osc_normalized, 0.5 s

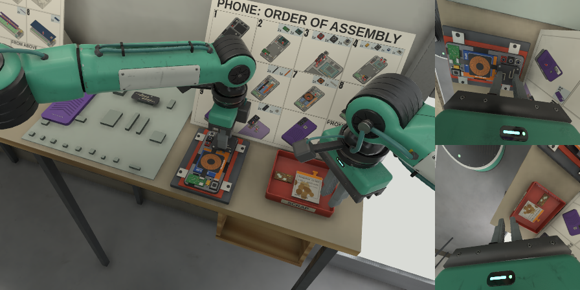R 402 -394 109, 0 0 -100, 92 39 0, 13. L 587 -210 36, 0 0 -100, 96 -29 0, 24. Camera 97 -178 594, 64 -2 -77, 2 -100 5

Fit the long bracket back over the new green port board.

[-0.002, 0.001, 0.002, 0.000, 0.000, 0.000, 0.76, 0.061, 0.173, 0.146, 0.006, 0.004, 0.296, -0.16]
